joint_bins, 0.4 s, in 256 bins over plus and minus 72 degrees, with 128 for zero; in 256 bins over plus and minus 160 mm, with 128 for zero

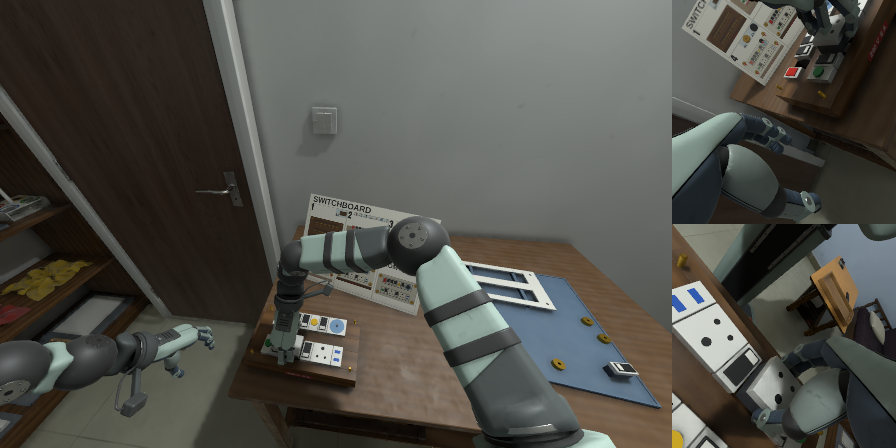R joints 111 4 58 82 46 -53 -159, 427 14 852, 14 2 -99, -91 40 -12, 38, tips 12 14 104, 20 64 105, 6 64 106, -9 36 47. L joints 103 72 79 124 52 2 -82, 441 222 880, 1 0 -100, -72 70 -1, 55, tips 12 -6 105, 20 -73 106, 5 -74 106, -9 -34 55. Torso joints 663. Base. Camera 139 -20 1413, 78 -21 -59, -26 -97 0

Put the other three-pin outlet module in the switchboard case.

129 126 123 128 122 127 131 72 128 128 128 128 128 128 128 128 128 128 128 128 128 128 128 128 128 128 128 174 128 128 128 128 128 128 128 128 128 128 128 128 129 128 128 128
